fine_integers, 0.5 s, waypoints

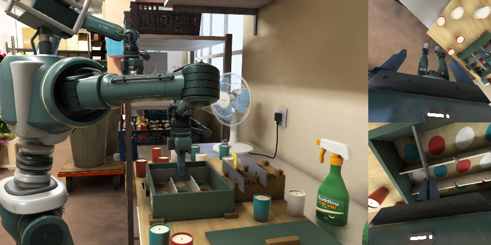R 368 -230 79, 0 0 -100, -46 -89 0, 3. L 395 138 332, 0 0 -100, 0 -100 0, 110. Base. Camera -236 -1016 407, 61 78 -16, 79 -62 1
36840,-23026,7918,-30507,7426,-60,308,39495,13769,33240,31414,7,35,11000,0,0,0

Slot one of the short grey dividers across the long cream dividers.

36790,-23060,6359,-30502,7426,-35,8,39504,13760,33223,31415,5,37,11000,-3,3,0
